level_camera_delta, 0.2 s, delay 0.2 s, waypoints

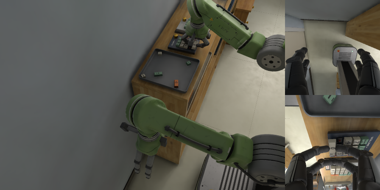R 181 714 770, 9 95 29, -92 -3 40, 12, tips 18 -14 131, 18 14 131, -18 6 129, -18 -7 129. L -32 686 248, 0 100 0, 43 0 90, 126, tips 18 74 147, 18 -74 147, -18 -74 147, -18 74 147. Base. Camera 749, -8 82 56, 100 9 0

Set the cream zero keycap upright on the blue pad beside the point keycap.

R500504499500499499488t500504498i500495498m500497499r500503499 L499500500 B500500500
